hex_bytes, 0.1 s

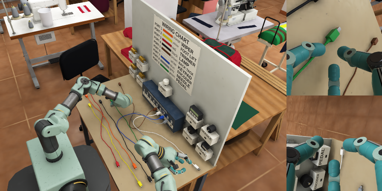R 215 1003 622, 79 62 4, -61 79 -3, 33, tips 0 -26 152, 20 11 146, -20 12 146. L -181 1227 1283, -38 63 68, -29 -78 56, 24, tips 0 14 146, 20 -11 146, -20 -12 146. Base. Camera 1287, 2 68 74, 100 -2 0

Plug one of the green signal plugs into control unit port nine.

800800800800800800C528008008008008008008008008007FD7FB810800800800D4B800800800800800800800800800800800800
